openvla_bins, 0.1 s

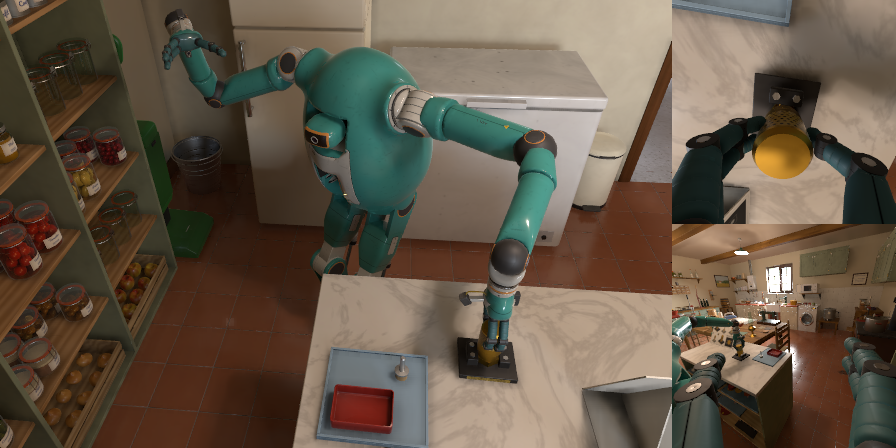R -373 -439 1397, 39 63 -67, -92 25 -30, 126, tips 0 -75 146, 12 74 147, -12 74 147. L 345 246 1191, 2 77 63, 4 -63 77, 44, tips 0 31 145, 12 -27 146, -12 -33 146. Base. Camera 1047, -2 -78 -63

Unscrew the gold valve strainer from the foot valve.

128 128 128 128 128 128 255 128 128 128 128 128 128 128 128 128 128 129 127 127 101 106 59 128 128 128 128 128 128 128 128 128 128 128 128
